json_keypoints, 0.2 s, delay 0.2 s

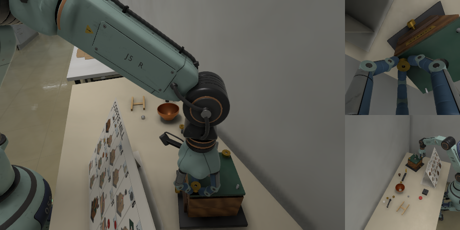R 463 -238 903, 0 0 -100, 100 8 0, 19, tips 0 -16 146, 16 10 146, -15 8 146. Base. Camera 316 -457 1303, 30 76 -57, 93 -37 -1
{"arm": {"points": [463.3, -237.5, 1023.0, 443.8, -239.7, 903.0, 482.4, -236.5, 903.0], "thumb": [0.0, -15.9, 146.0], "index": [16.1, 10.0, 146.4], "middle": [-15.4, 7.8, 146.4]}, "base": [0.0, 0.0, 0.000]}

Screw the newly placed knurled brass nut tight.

{"arm": {"points": [464.5, -234.5, 1023.9, 456.4, -226.1, 903.9, 472.6, -243.3, 903.9], "thumb": [0.0, -6.7, 141.7], "index": [1.6, 2.3, 139.4], "middle": [-0.6, 0.7, 138.7]}, "base": [0.1, 0.0, 0.000]}
